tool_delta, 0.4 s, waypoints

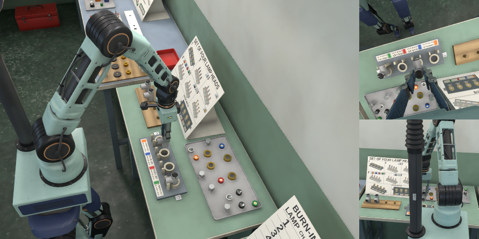R -19 1041 883, -1 100 0, -29 0 96, 25. Base. Camera 1182, 3 73 68, 100 -4 0

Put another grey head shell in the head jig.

R505427512501500500491
